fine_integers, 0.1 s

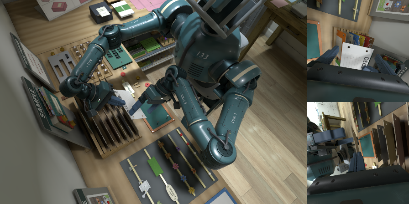R 453 9 233, -69 36 -63, 67 -1 -74, 0. L 400 78 222, 67 -1 -74, 74 0 67, 110. Base. Camera 609 367 936, -33 -37 -87, -83 55 9
45307,906,23273,-17502,-14721,4175,20,39995,7784,22237,17946,17888,6839,11000,0,0,0

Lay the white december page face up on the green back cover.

45312,901,23277,-17503,-14720,4175,0,40410,7950,21738,17946,17887,6840,11000,-9,-14,0
